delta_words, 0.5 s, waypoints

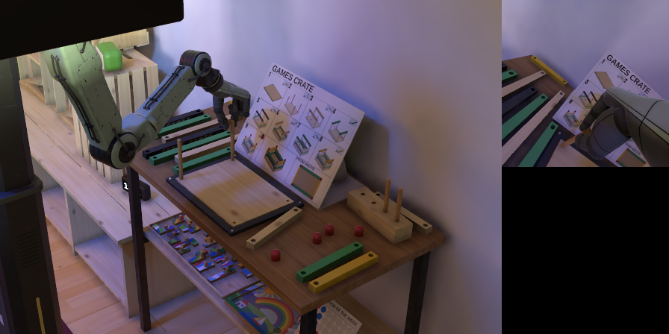R -57 1146 2133, 2 100 -2, 81 -1 59, 2, tips 21 39 148, 22 68 152, 8 53 84, -13 50 74. Base. Camera 1289, 0 52 85, 100 0 0

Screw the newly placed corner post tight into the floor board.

R right 2 down 1 near 3 tipaway 0 close 2t487507500i511496499m500500500r500500500 B500500499
